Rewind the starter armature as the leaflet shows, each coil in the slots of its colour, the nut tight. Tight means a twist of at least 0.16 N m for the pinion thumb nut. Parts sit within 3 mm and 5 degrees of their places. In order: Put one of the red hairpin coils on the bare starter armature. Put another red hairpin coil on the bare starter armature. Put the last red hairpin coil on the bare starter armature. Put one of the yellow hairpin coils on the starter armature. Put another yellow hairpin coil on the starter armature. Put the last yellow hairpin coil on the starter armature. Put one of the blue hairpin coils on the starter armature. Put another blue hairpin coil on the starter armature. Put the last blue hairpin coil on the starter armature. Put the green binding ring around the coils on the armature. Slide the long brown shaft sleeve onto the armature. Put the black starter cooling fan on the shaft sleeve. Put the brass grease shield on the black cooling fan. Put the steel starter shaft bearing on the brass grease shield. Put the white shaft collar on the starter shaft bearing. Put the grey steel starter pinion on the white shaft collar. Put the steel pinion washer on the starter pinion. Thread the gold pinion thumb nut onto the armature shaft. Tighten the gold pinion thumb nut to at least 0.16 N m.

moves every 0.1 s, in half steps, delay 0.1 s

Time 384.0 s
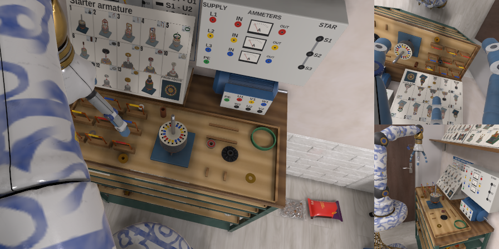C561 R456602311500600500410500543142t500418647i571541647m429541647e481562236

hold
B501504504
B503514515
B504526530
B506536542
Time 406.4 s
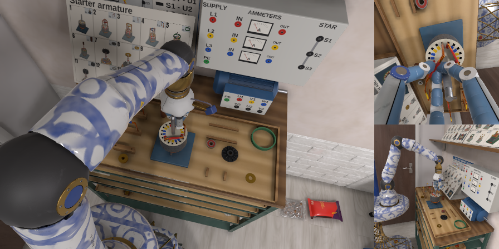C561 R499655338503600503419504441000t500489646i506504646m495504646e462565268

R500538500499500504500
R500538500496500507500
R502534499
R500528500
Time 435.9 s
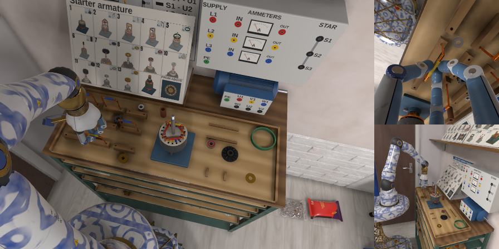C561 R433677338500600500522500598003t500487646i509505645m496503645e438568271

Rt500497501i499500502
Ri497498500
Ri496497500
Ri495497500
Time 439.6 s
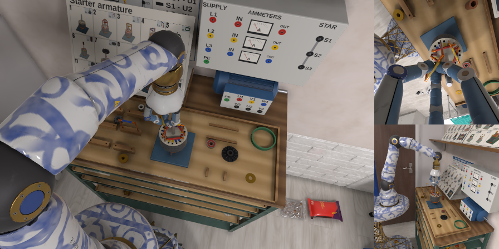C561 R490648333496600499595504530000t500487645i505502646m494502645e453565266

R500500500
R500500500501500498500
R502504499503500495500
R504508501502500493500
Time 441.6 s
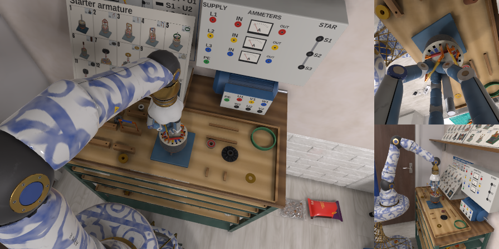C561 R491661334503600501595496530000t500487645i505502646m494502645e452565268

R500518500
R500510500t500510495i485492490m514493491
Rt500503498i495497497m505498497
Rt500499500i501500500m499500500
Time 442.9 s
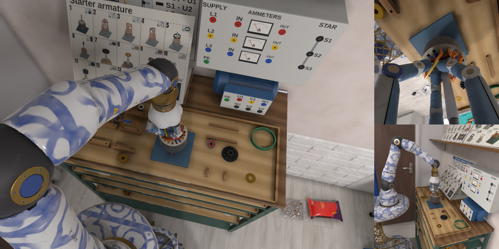C561 R492664334503600502595496530011t500482645i510505646m489505645e452566270

Rt500497502
hold
hold
R500482500t500489502i510506500m492505501
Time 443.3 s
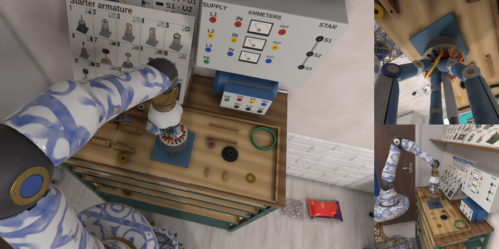C561 R491663334503600502595496530011t500481645i510505646m489505645e452566270

R496462501t500487502m491506501
R473450507500492500500t500494501
R443452517500482500500t500502500i504503501
R413468530498472501500t500506499
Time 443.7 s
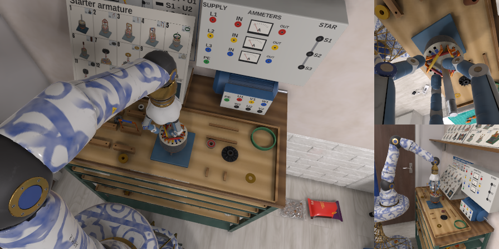C561 R488656335503600502594496533032t500471647i519510646m481510646e452564264

R395484534498464501500t500505499
R388498536498456501500m500501500
R387504534499452502500
R388508536497450503500
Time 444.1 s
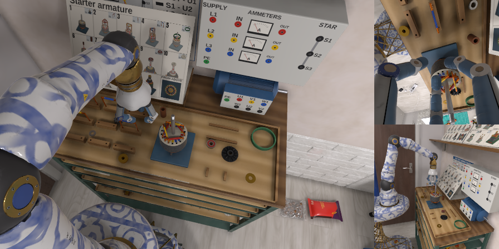C561 R466653342503600502582496558030t500477646i520511647m481511646e448565266

R388512536497450503500e457516532
R388516536499450502500e455518533
R387518534499450504500e457520532
R389522534499454504500
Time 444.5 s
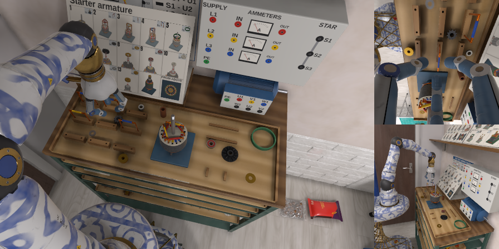C561 R442656350502600500555499583030t500477646i520511647m481511646e438569273

R391528533499458502500
R402534530501464502500
R418536528501472504500
R447536518501482504500
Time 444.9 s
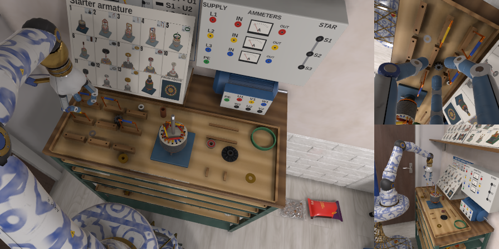C561 R419663357501600499527500596030t500477646i520511647m481511646e430575281

R472532510501490502500
R491520505502496501500
R499506502502498501500
hold
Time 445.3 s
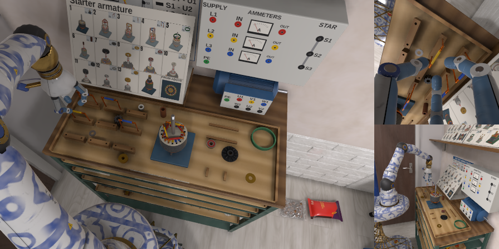C561 R415667359500600500522500597030t500477646i520511647m481511646e428577283

hold
hold
hold
R501516502
R501532504t500502500i499500500m501499500
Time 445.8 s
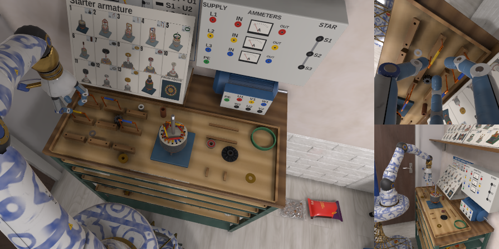C561 R415668359500600500522500598030t500477646i520511647m481511646e428577284

R501538504t500503499i495497498m504497498
R501536502t500501500i497499500m502499500
R500530500t500504500i496498500m503498500
R500520500t500503501i497498501m502499501
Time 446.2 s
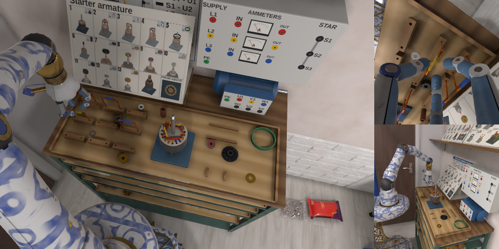C561 R415675360500600500522500598024t500479646i517510646m483510646e426580286

R500510500t500504500m503498500
Rt500502499i496498498m503498499
Rt500507497i490494495m510494496
Rt500504500i498499500m503498500
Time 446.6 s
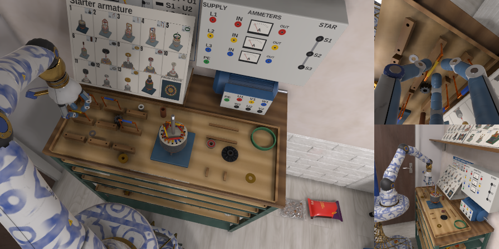C561 R415677360500600500522500598015t500483646i513507646m486508646e426580287

Rt500502502i499499502m502499502
Rt500496502i500500502m501500502
Ri497498501m503498501
Ri496498500m505497500
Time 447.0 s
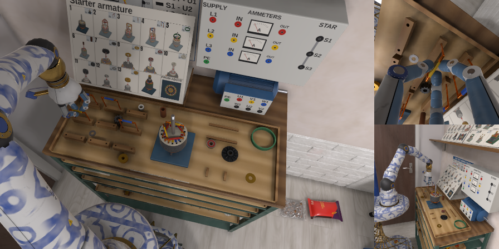C561 R415677360500600500522500598009t500484647i510506647m490506647e426580287

Ri495498500m505497500
Rt500502499i498499499m502499499
Rt500509496i491495494m509495494
Rt500502500i497498499m503499499
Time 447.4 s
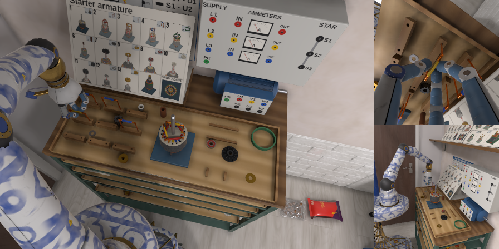C561 R415677360500600500522500598005t500484646i507504647m493503647e426580287

Ri498499499m502499499
Rt500505498i491495495m510495495
Rt500512494i484491489m517491489
Rt500514492i481490486m519490486
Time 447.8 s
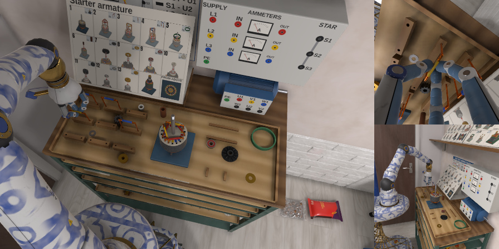C561 R415677360500600500522500598001t500486646i506502646m495502646e426580287

R500496500i481490487m519490486
R500490500
R500484500
R502480499
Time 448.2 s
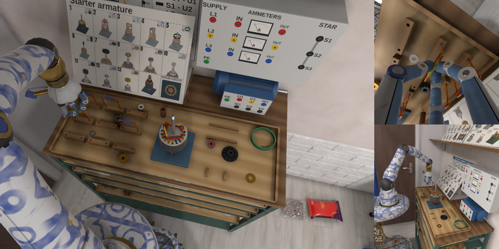C561 R415676360500600500522500598000t500487645i506502646m495502646e427579286

R500486500
R500494500
hold
hold
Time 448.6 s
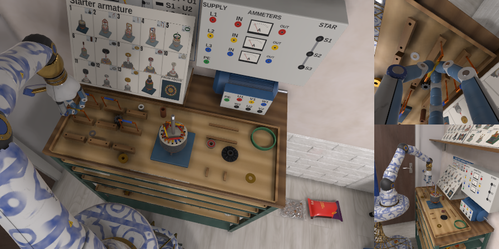C561 R415674360500600500522500598000t500487645i506502646m495502646e427579286

R500478500
R502456499
R508432500500498500500
R521420501498494501500
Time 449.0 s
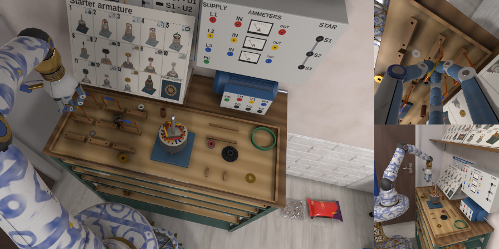C561 R416666360500600500522500598000t500487645i506502646m495502646e429577283

R552420503498486501500
R588430503499478498500e536480486
R607440498499470498500
R609448491498466499500
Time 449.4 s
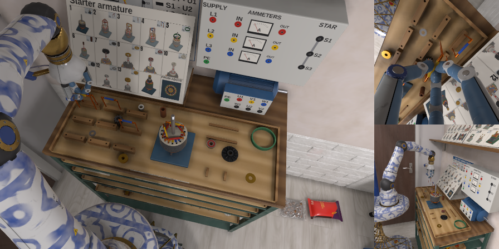C561 R431650360500600500507500600000t500487645i506502646m495502646e437572280

R614454484498464499500
R614458478498462499500
R613460472498460499500
R612462468498460499500t500512494
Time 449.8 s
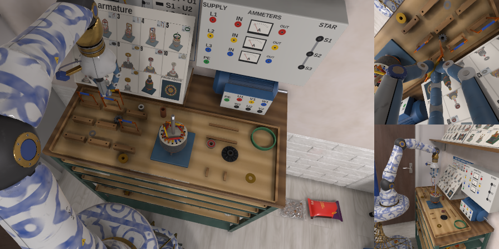C561 R455641355501600499479501598000t500487645i506502646m495502646e447568275

R612466462498458499500
R610470456498458499500
R609476450498460499500
R608482446498462499500i481491487
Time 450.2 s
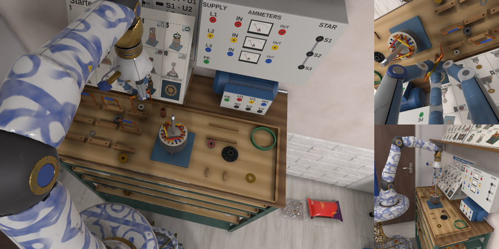C561 R478635346501600498451502587000t500487645i506501646m495502646e455565269

R606494439498464499500
R597510437498466499500
R571538448498472499500
R544560463499478498500
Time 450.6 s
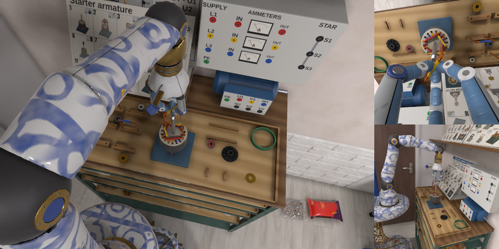C561 R497638333502600498432503573000t500487645i506502646m495502646e459564263

R519560485499486498500
R501546498500492500500
R497524503
hold
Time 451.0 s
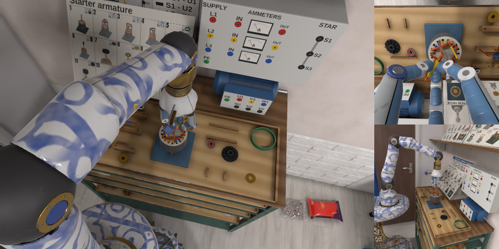C561 R499648331502600498427503568000t500487645i506502646m495502646e460564264

R498500501499500498500
R498500501
hold
hold
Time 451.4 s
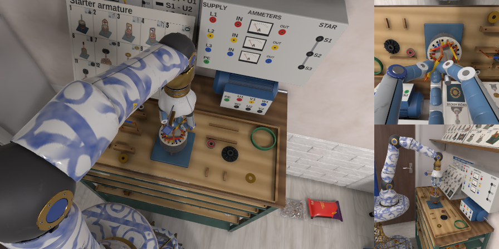C561 R499648331503600497427504568000t500487645i506502646m495502646e460564264

R499502502499500504500
R497506505496500509500
R497510505
R498512501
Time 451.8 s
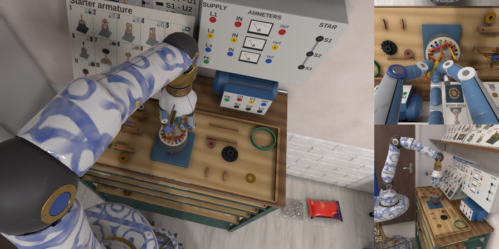C561 R499649332499600496426502568000t500487645i506502646m495502646e460565267

R499510498
R500510500
R500510500e494504510
R500510500
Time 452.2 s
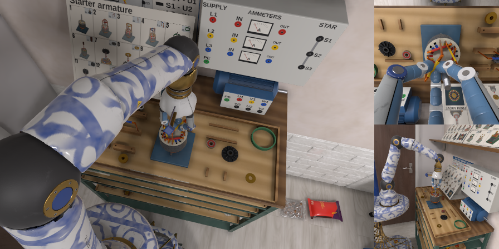C561 R499651332499600496427502568000t500487645i506502646m495502646e460565268

hold
hold
hold
R500502500
R500514500
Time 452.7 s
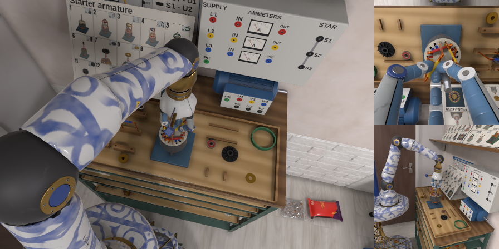C561 R499652332499600496427502568000t500487645i506502646m495502646e459565268

R500528500501500502500
R499538498501500504500
R499540498503500505500
R500534500
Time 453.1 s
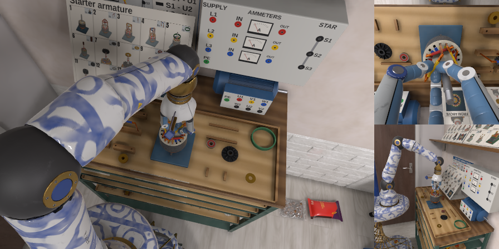C561 R499659332496600497426500568000t500487645i506502646m495501646e460566271

R500528500
R500518500
R499510498t500510496i485493491m514493491
Rt500503498i495497497m505497497
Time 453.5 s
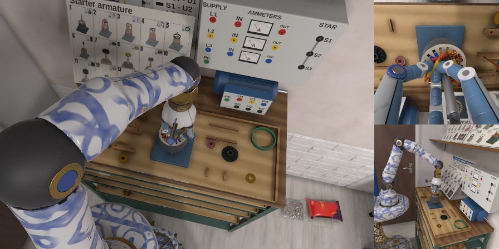C561 R499663332496600497426499568000t500487645i506502646m495502646e460567272

Rt500499500i501500500m499500500
Rt500498500i501500500m499500500
Rt500498500i501500499m499500499
Rt500497500i502501499m498501499
Rt500496500i503501499m497501499
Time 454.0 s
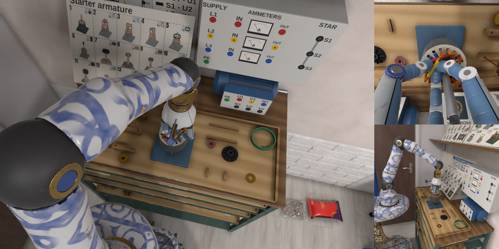C561 R499663332496600497426499568005t500485645i507503646m493503646e460567272

Rt500496500
Rt500496500
Rt500497501
hold
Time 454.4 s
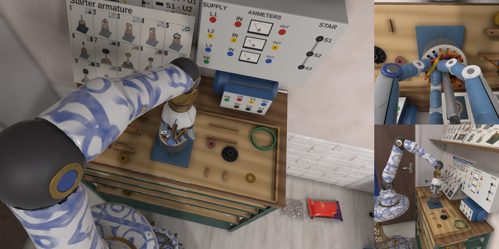C561 R499664332496600497426499568011t500481645i510504645m490504645e460567272

Rt500500501i504503501m496503501
Rt500502501i504504501m495504501
Rt500503501
Rt500504500
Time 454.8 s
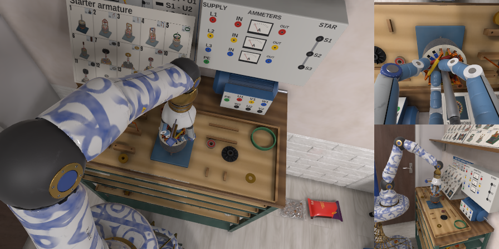C561 R499664332496600497426499568017t500481647i513507646m486507646e460567272

R500496500t500499500i505504501m496503500
R500480500t500495500i508506500m495504500
R501458502i506504500
R497430503
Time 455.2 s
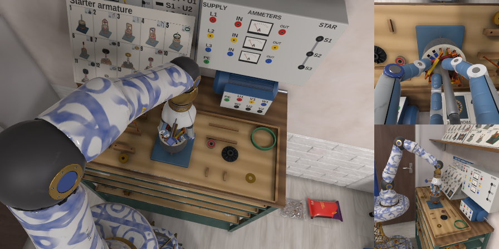C561 R499661332496600497426499568026t500479647i518511646m482510646e460566270

R494408508
R480398520500506500500i500499500
R463406533500514500500
R438442546498532499500
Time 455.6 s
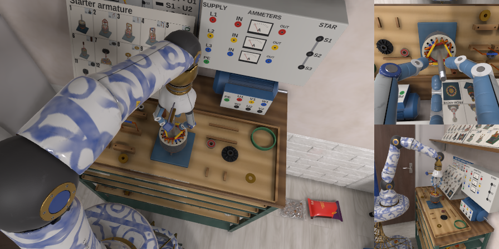C561 R496642335496600498428499570029t500477647i520512646m481511647e459565266

R415484554498550499500
R404526553499566498500
R405552540501574496500
R408570529501578496500
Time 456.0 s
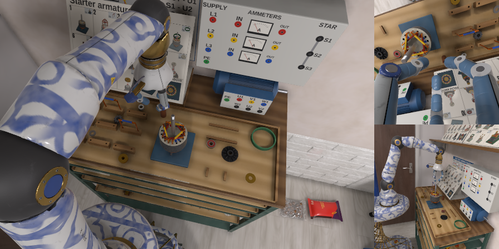C561 R476642346498600499467501594029t500477647i520511646m481511647e454566270

R412578519501576498500e460510519
R424580510501566498500e461510519
R439574504501552498500
R463560500502534499500
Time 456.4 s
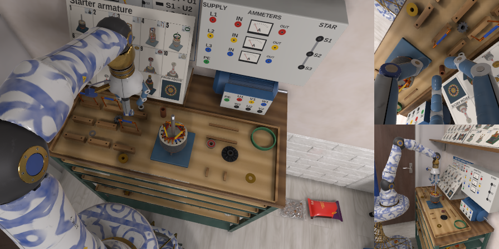C561 R461657349500600499510501600029t500477647i520511646m481511647e446568274

R481544499502518501500
R493524498501508502500
hold
R500500500500500500500
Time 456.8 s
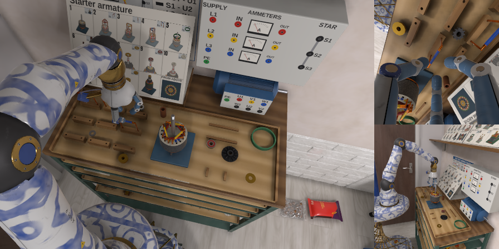C561 R458665349500600500522500597029t500477647i520511646m481511647e445569276

hold
R500502500
R502516501
R503530503t500501500i498500500m501499500
R501536504t500504499i496498499m504497499
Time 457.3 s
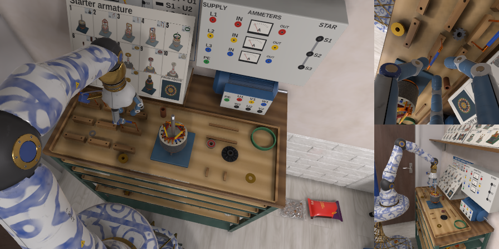C561 R458668349500600500522500598029t500478647i520511646m481511647e444570278

R501536502t500502500i498500500m502499500
R502530499t500505500i496498500m504498500
R500522500
Rt500501500i499499500m501500500
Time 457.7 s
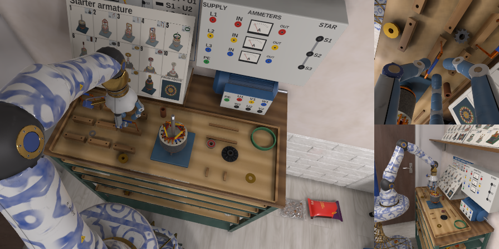C561 R458674350500600500522500598020t500483647i516509646m485509646e444571281

R500502500t500505498i494496497m506496497
Rt500501500i499499500m501499500
Rt500504501i497498501m503498501
hold
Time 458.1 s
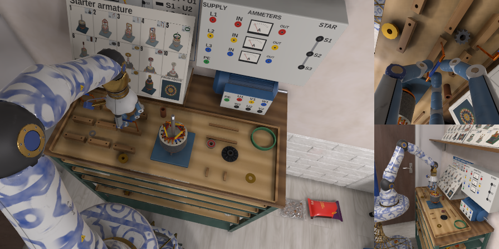C561 R458675350500600500522500598014t500485646i513508646m487507646e444571281

Rt500504500i497498500m503498500
Rt500506500i496498500m505497500
Rt500506500i496498500
Rt500500499i496497500m500500499
